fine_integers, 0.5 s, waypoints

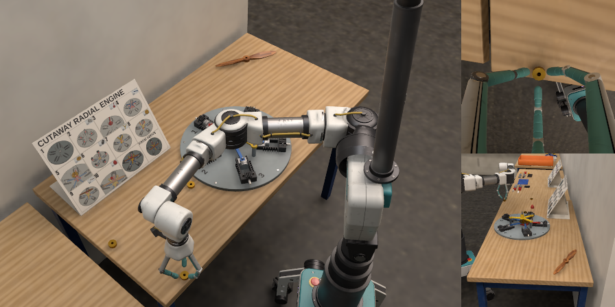R 534 200 37, 0 0 -100, -76 -65 0, 35, tips 0 -24 199, 21 13 200, -21 12 199. Base. Camera 273 819 1346, 12 -64 -76, -99 -17 -1
53405,20046,3692,-28479,13215,-64,3506,0,-2377,19925,2102,1251,19976,-2051,1159,19944,0,0,0

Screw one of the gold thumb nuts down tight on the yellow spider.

53383,19908,1425,-28473,13229,-60,3512,0,-2295,19918,2115,1249,19971,-2107,1226,19940,-2,7,-1
